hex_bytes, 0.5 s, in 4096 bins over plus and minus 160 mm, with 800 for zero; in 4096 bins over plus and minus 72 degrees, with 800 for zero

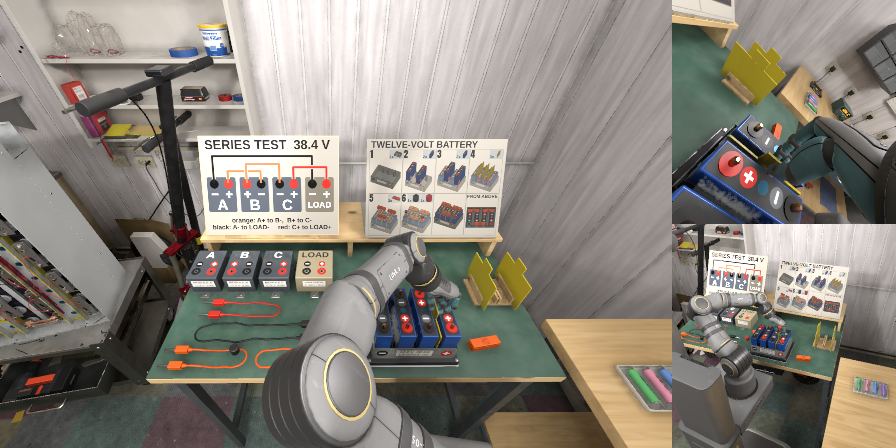R 238 562 358, 1 100 -2, 99 -1 -11, 2, tips 13 28 105, 17 42 105, 4 44 106. Base. Camera 689, 0 65 76, 100 0 0

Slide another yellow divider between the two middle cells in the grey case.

86289E6978008077F9A057FB7637FC8028E580B8008C3801800800800
